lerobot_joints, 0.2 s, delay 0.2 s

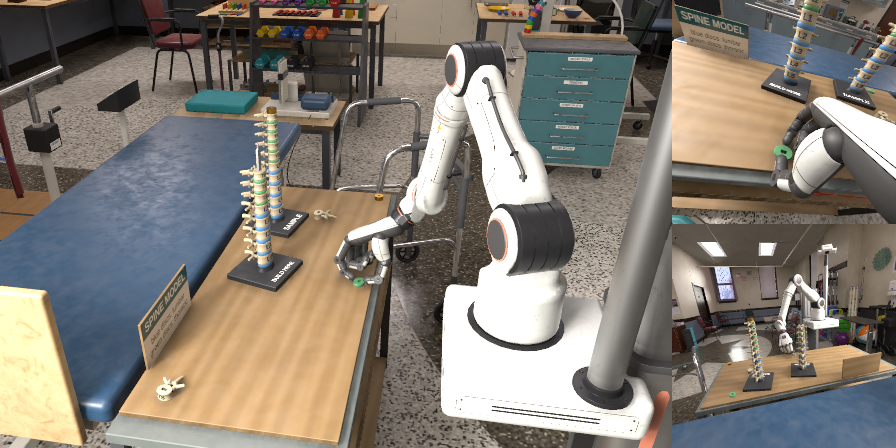R joints 68 47 110 64 49 -126, 397 -380 16, 9 33 -94, 96 -27 0, 10, tips 24 44 155, 25 88 157, 9 62 105, -14 57 94, -30 56 84. Torso joints 574. Base. Camera 232 928 903, 15 -87 -48, -99 -17 0
{"j1.pos": 68.3, "j2.pos": 47.1, "j3.pos": 109.9, "j4.pos": 63.6, "j5.pos": 48.7, "j6.pos": -126.5, "grip.pos": 7, "thumb_x.pos": 24.4, "thumb_y.pos": 43.7, "thumb_z.pos": 155.2, "index_x.pos": 25.1, "index_y.pos": 87.9, "index_z.pos": 157.2, "middle_x.pos": 9.2, "middle_y.pos": 62.0, "middle_z.pos": 104.9, "ring_x.pos": -13.9, "ring_y.pos": 57.5, "ring_z.pos": 93.6, "little_x.pos": -30.4, "little_y.pos": 55.8, "little_z.pos": 84.4, "t1.pos": 574.0, "forward.pos": 0.0, "left.pos": 0.0, "turn_left.pos": 0.0}

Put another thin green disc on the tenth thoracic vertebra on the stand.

{"j1.pos": 68.4, "j2.pos": 45.8, "j3.pos": 110.5, "j4.pos": 62.7, "j5.pos": 48.9, "j6.pos": -125.5, "grip.pos": 0, "thumb_x.pos": 25.3, "thumb_y.pos": 49.4, "thumb_z.pos": 152.7, "index_x.pos": 26.0, "index_y.pos": 82.7, "index_z.pos": 154.6, "middle_x.pos": 9.2, "middle_y.pos": 62.1, "middle_z.pos": 98.1, "ring_x.pos": -13.8, "ring_y.pos": 57.5, "ring_z.pos": 88.0, "little_x.pos": -28.9, "little_y.pos": 56.8, "little_z.pos": 78.9, "t1.pos": 574.0, "forward.pos": 0.0, "left.pos": 0.0, "turn_left.pos": 0.0}
